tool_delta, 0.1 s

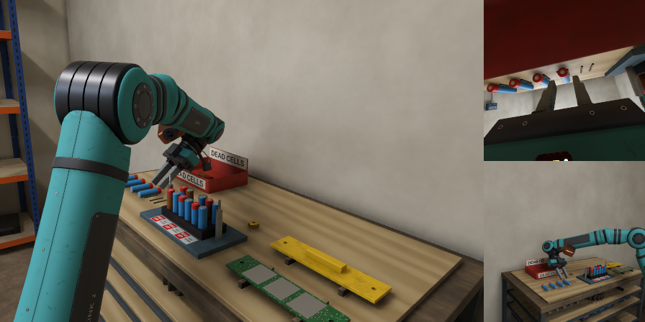R -222 330 949, -56 66 -50, 66 0 -75, 32. Base. Camera 377, 1 26 97, 100 -5 0

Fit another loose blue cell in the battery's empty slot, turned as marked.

R513500511500500500500 B500500500
